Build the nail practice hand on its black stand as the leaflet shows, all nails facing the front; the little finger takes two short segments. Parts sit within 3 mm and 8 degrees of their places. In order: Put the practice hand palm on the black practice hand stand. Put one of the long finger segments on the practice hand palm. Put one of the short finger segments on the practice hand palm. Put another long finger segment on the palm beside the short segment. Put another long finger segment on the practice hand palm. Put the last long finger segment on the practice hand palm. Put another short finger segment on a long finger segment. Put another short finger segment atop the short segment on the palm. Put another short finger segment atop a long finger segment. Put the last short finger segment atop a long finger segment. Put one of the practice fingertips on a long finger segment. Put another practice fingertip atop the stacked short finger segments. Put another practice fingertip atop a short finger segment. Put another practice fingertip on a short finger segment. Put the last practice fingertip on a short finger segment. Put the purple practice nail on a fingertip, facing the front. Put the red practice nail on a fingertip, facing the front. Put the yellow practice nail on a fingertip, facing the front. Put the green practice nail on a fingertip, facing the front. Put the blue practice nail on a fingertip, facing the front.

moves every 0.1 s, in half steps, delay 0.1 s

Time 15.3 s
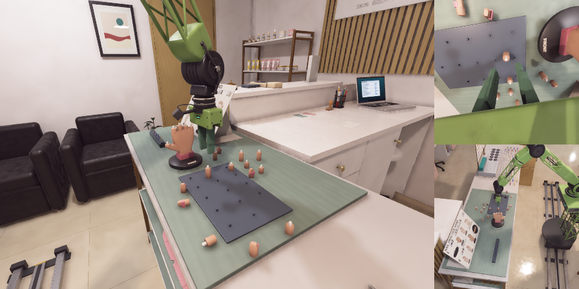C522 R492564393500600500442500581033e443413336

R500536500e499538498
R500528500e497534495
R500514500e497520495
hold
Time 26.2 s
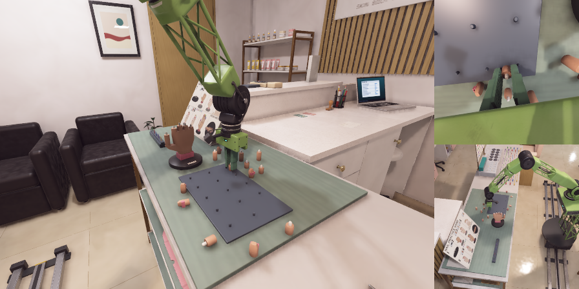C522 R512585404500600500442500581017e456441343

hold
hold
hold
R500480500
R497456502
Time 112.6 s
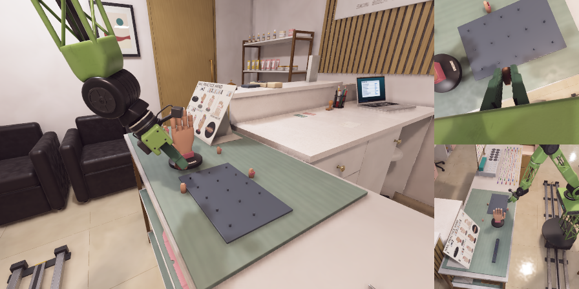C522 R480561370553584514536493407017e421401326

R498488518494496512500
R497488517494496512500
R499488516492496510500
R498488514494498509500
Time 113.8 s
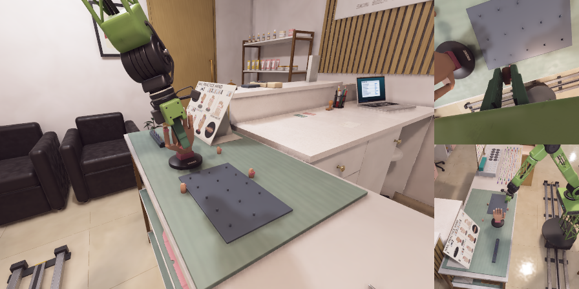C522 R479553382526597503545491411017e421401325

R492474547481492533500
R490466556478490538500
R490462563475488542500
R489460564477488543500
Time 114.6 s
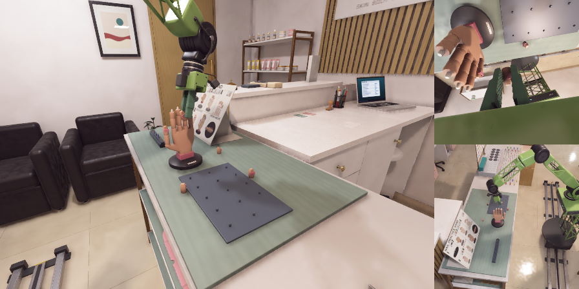C522 R475538406476594474562494421017e432419342

R497460576478492535500
R499474572481494528500
R501496560487496519500
R501512543491498511500
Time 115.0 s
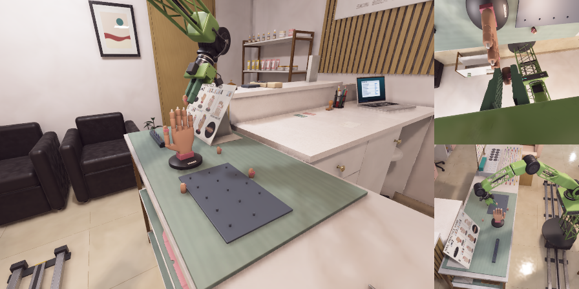C522 R474529424456579458568500427017e440446360

R502524523
R502522506498500501500
R502512499
hold
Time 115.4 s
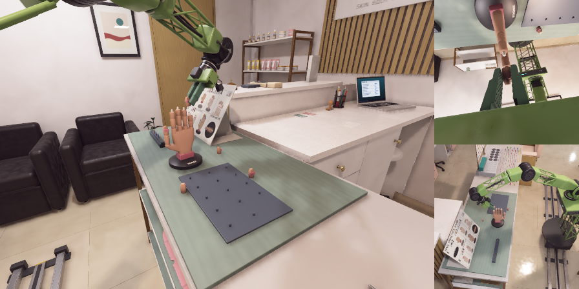C522 R474533428453576456569500427017e442453364

hold
hold
R500502500
R501506502
R501510502
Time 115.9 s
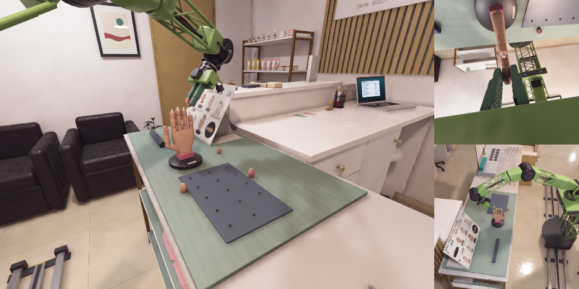C522 R474533428453577456569500427017e442453364

R503510500
R503510500
R501510502
R501512502
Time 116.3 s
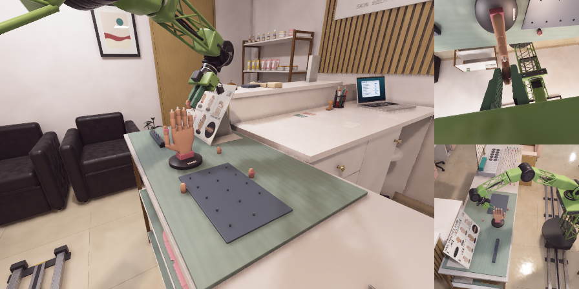C522 R475535428453577456569500427017e442455364

R501512502
R500512500
R500510500
R500510500
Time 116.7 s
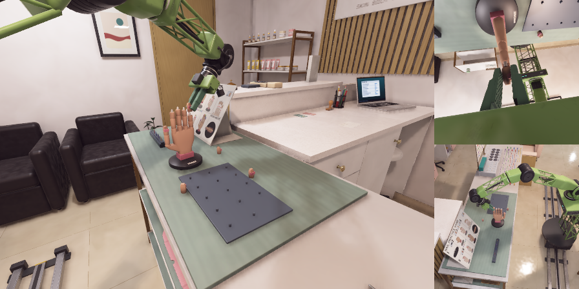C522 R475538428453576456569500427017e443455365

R500512500
R500512500
R500510500
R500508500
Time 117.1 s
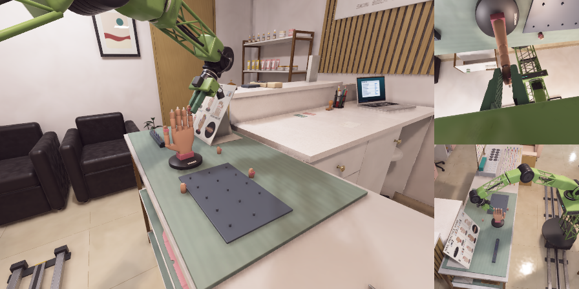C522 R475540428453577456569500427017e443456365

hold
hold
hold
R500502500500500500510
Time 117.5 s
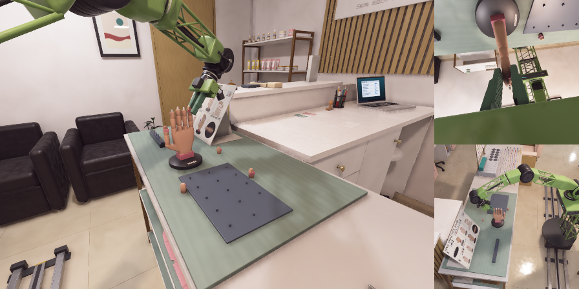C522 R475541428453576456569500427017e443457365

R500502500500500500509
hold
hold
hold
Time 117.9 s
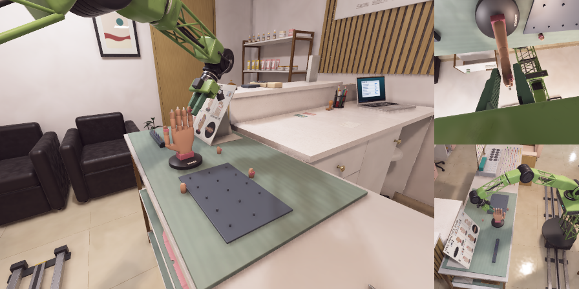C522 R475541428453576456569500427026e443457365

hold
R504476502500506497500
R510454508500516493507
R531456520499538481500
R551480535498558470500
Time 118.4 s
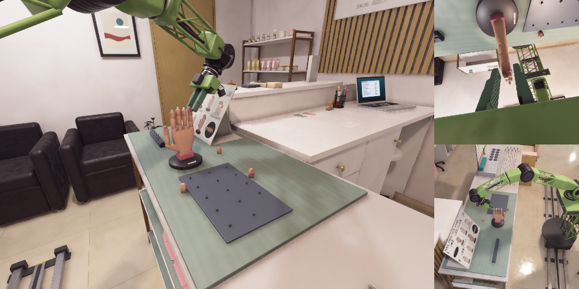C522 R476535430453578460562497421033e444454363

R561506538498568465500
R556526534499570464500
R552542532499572464500
R547548528499572464500
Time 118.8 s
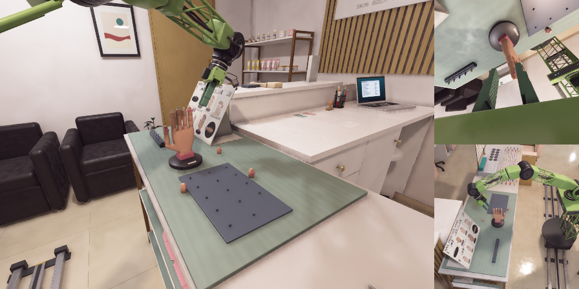C522 R487536436458588478521486403033e447453360

R542552522501572463500
R538558520500570461500
R533564516498570462500
R529570514499568464500
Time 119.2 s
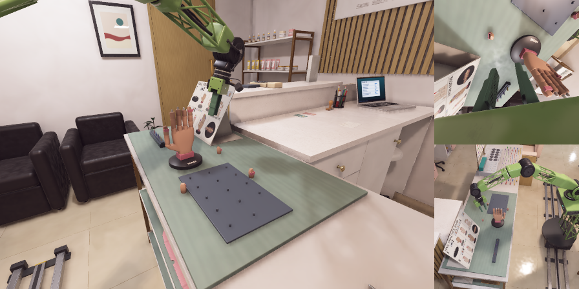C522 R497547442476597495464487408033e446448357

R523580508500558468500
R515588504499548474500
R510588503499528484500
R503572500500510493500
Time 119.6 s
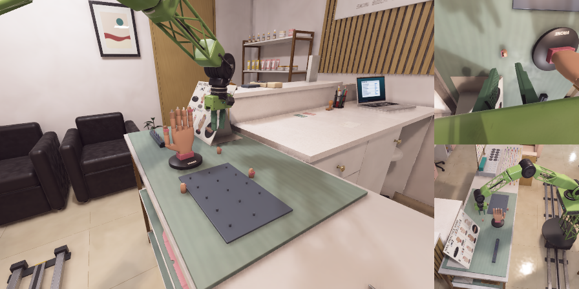C522 R502564444497600500426498432033e444449360

R500554497
R500538500
R500518500
hold
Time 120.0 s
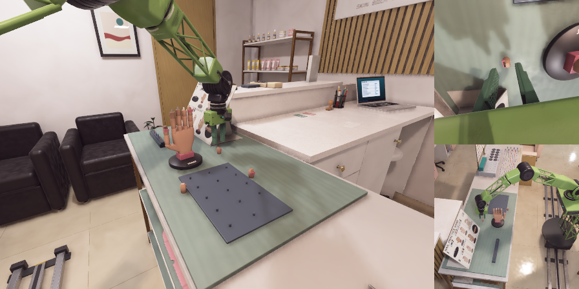C522 R502576444500600500423500436033e445454363

hold
hold
R502514499500502500500
R502528499500504500500
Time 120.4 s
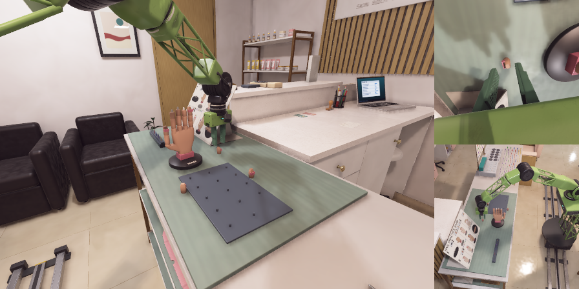C522 R502578444500600500423500436033e445455363

R500538500
R500538500
R500530500
R500522500
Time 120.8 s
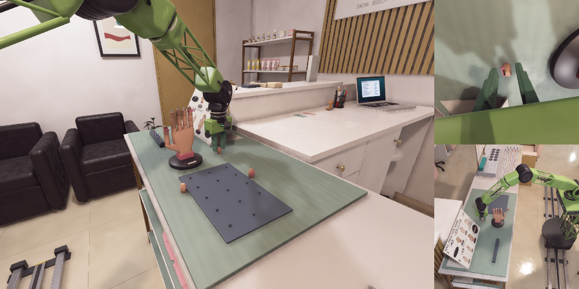C522 R502586444500600500422500437033e446459365

R500510500
hold
R500500500500500500467
hold
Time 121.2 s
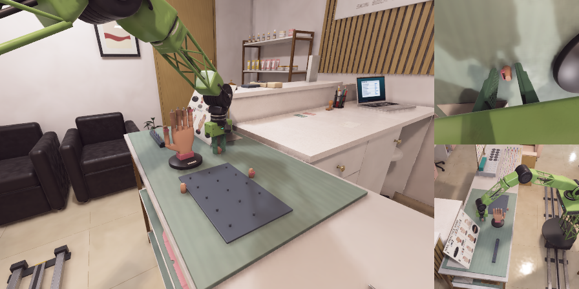C522 R502587444500600500422500437033e447460365

hold
hold
hold
hold
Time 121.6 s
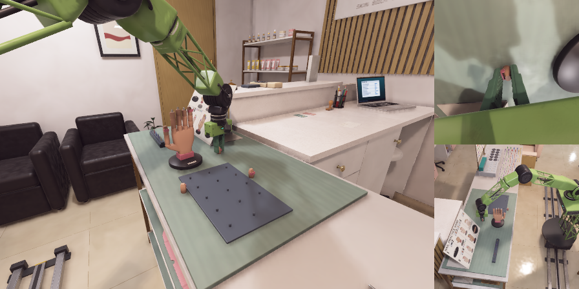C522 R502587444500600500422500437017e447460365

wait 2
R500476500
R500448500500502500500
R499420498500512500500
R499404498500526500500
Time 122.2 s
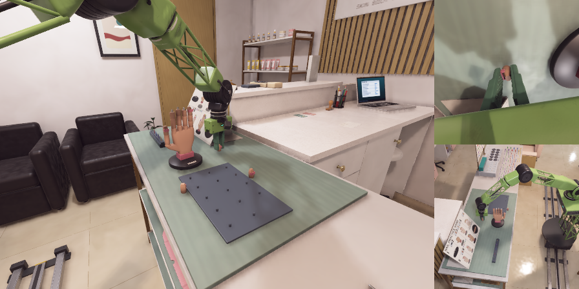C522 R502580444500600500421500438017e445455363

R496396498500546500500
R491394494500564500500
R483404490500572500500
R472412485500576500500
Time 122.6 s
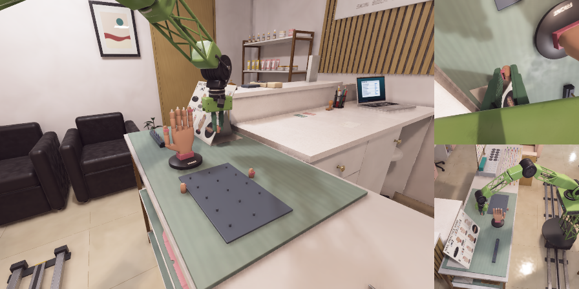C522 R501558443500600500404500473017e440442357

R465420481500576500500
R457428477498576501500
R449434472498578501500
R441440468500576500500
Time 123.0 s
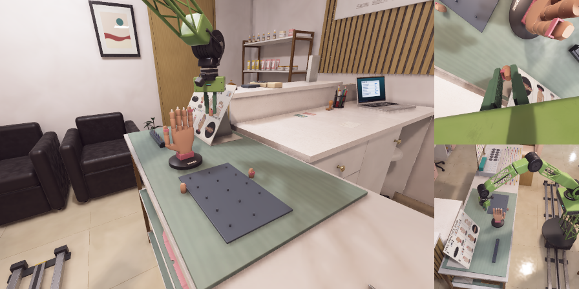C522 R493541438500600500404500530017e432428350

R435442463500572500500
R432446459500566500500
R438460463498552501500
R446472472500536503500
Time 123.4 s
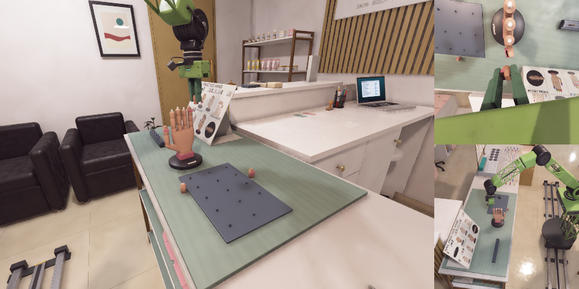C522 R479529430501600500432500573017e422414342

R465492481501520502500
R479504488500508500500
R491506494
hold
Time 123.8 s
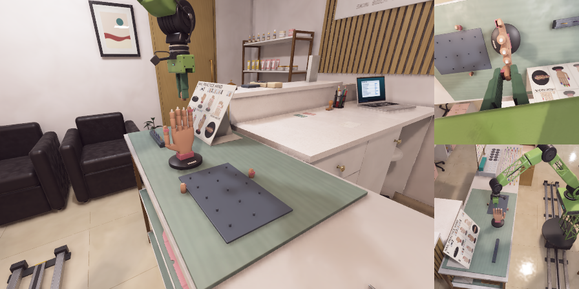C522 R472527426500600500442500581017e419410339

hold
hold
R500502500
R500506500
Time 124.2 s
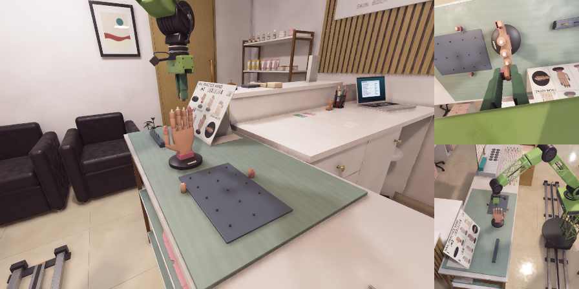C522 R472528426500600500442500581017e418410339

R498510501
R498510501
R500510500
R500510500
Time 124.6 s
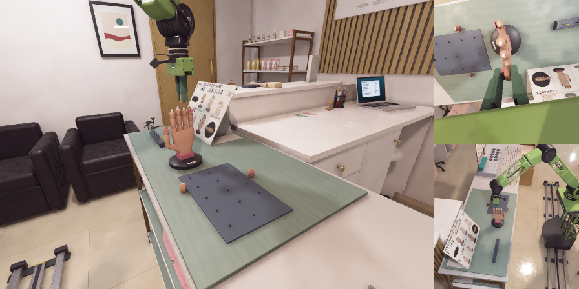C522 R471530426500600500442500581017e419411340

R500512500
R500510500
R500510500
R500510500
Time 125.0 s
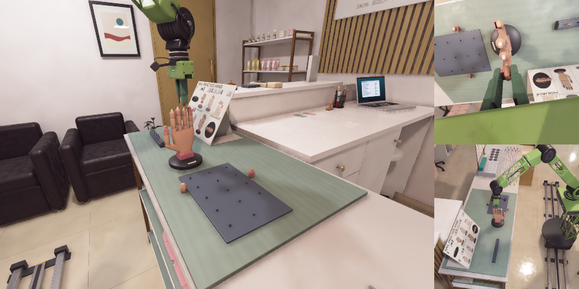C522 R471532426500600500442500581017e419411340

R500510500
R501510502
R500512500
R500512500
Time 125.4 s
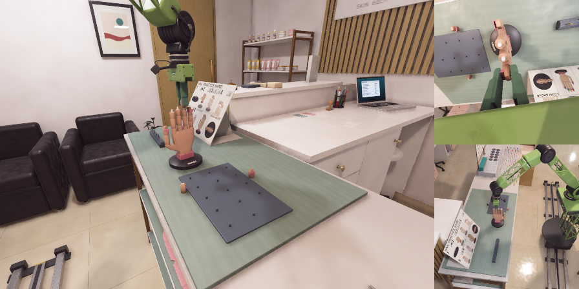C522 R471534426500600500442500581017e420412341

R500510500
hold
R500500500
hold
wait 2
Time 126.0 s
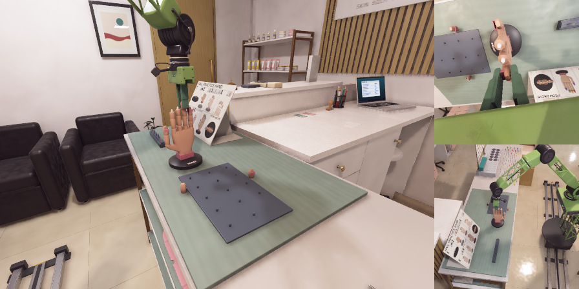C522 R471535426500600500442500581017e420413342

hold
hold
R500500500500500500516
hold
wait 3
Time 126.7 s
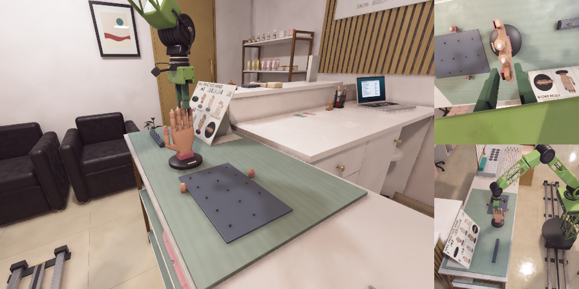C522 R471535426500600500442500581033e420413342

hold
R502478499
R507454500
R527436496
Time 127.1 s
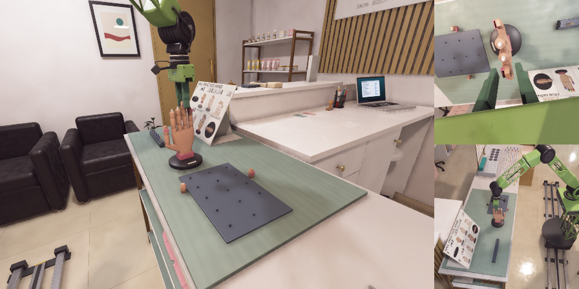C522 R472532426500600500442500581033e420412341

R549440493
R572476488
R586516486500502500500
R590548486
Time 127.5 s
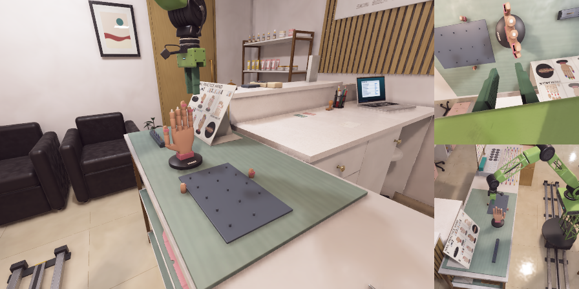C522 R484524424500600500442500581033e423411337

R585558482
R579560474500502500500
R576562466
R573560458
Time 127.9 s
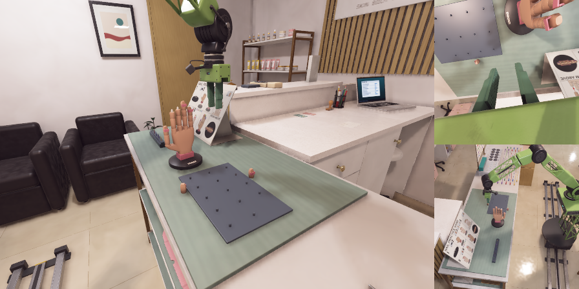C522 R504538418499600500443500582033e439422339

R569560452
R563560446502502499500
R558560440
R552562439499502498500
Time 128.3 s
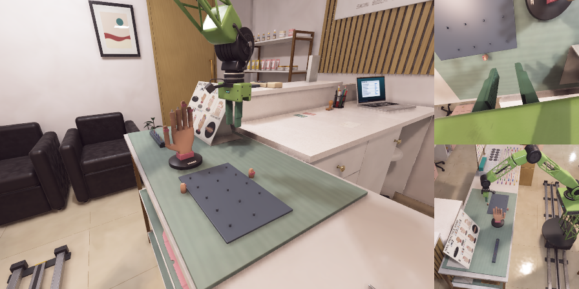C522 R518551407500600501444499583033e450427335

R549568444
R542574451
R533576460
R520568473
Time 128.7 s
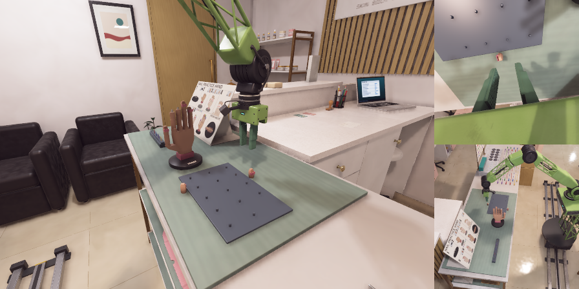C522 R526564397500600500445500583033e457432333

R511560485
R505542494
R503530498
R500516500
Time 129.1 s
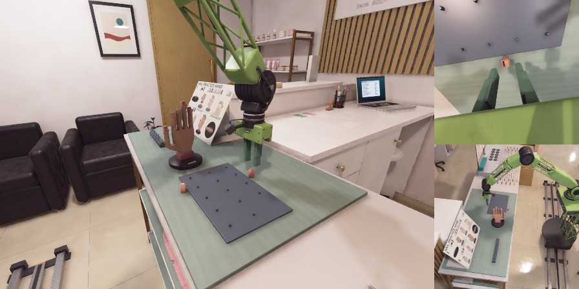C522 R529576394500600500444500583033e462438334

hold
hold
R500512500
R499526498
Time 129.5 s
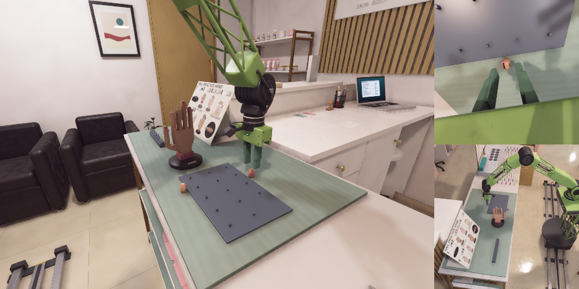C522 R528578394500600500444500583033e463440335

R500536500
R500538500
R500532500
R500522500
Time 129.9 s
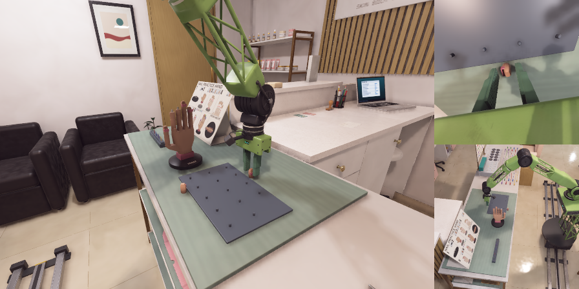C522 R528586394500600500444500583033e465444337

hold
hold
R500500500500500500467
hold
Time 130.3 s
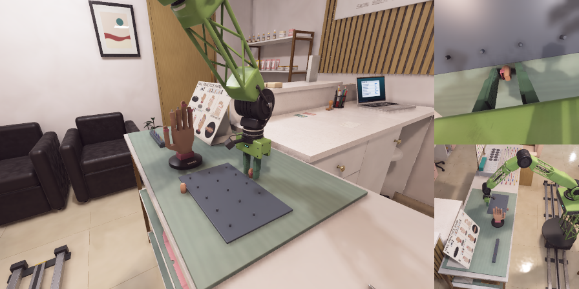C522 R528587394500600500444500583032e466445337

hold
hold
hold
hold
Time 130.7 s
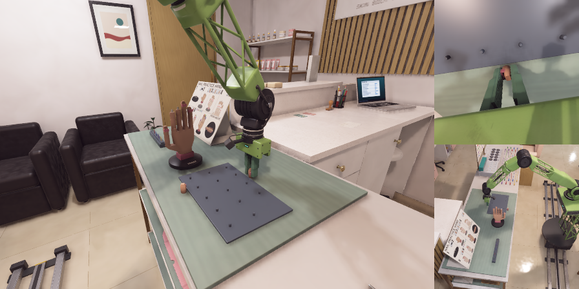C522 R528587394500600500444500583017e466445337

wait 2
R500478500
R497454500
R481434508
R461428518
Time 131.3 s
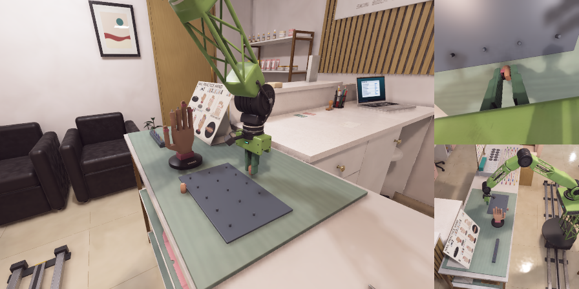C522 R528580394500600500445500583017e462439335

R445426526
R437426529500498500500
R434430532
R431432531
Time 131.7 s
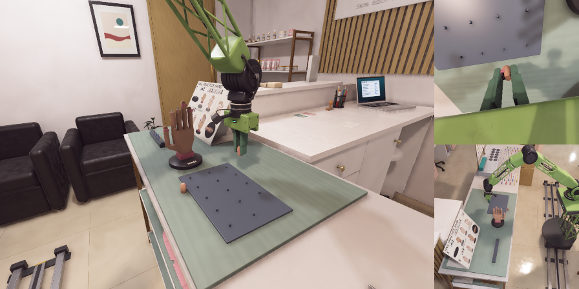C522 R516565400501600500444500583017e450428335

R431434531
R433434533500498503500
R433432533
R433432533500498500500
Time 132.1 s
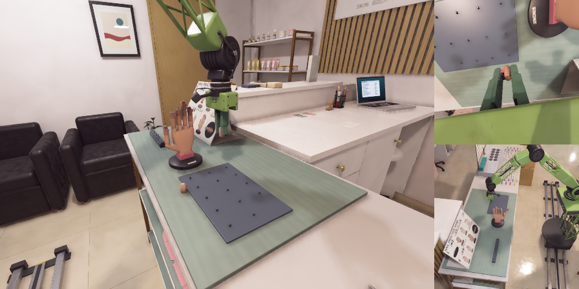C522 R501550407500600500443500582017e438418335

R433434533
R431434531
R433434533
R431434531
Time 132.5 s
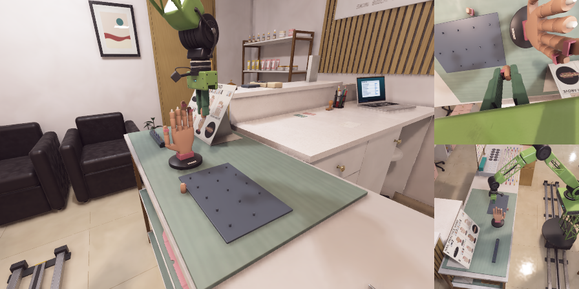C522 R486535414501600500443500582017e426410334

R433440533501498502500
R436450530
R444474527
R453496521
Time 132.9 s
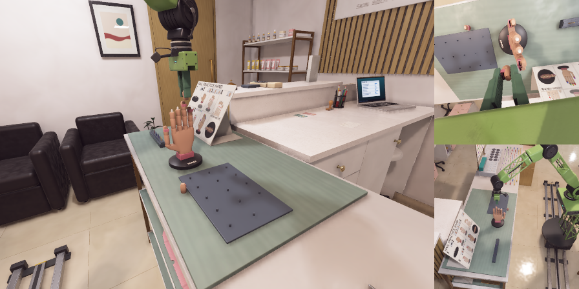C522 R474524420500600501442500581017e419406334

R472514512
R489520505
R498514501
hold
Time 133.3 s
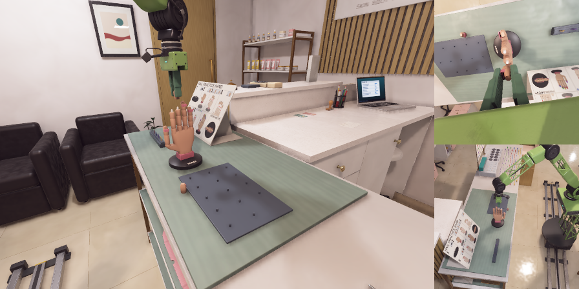C522 R467526423500600500442500581017e415406336

hold
hold
R500502500
R498504501
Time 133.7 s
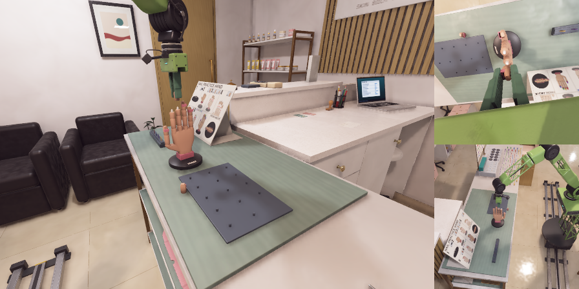C522 R467526423500600500442500581017e415406336

R500508503
R501512502
R500512500
R500510500
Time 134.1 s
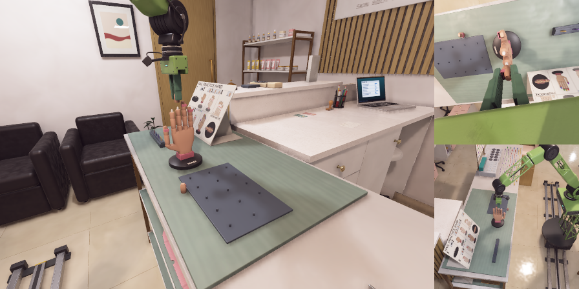C522 R467528423500600500442500581017e416407337

R500510500
R500510500
R500510500
R500512500
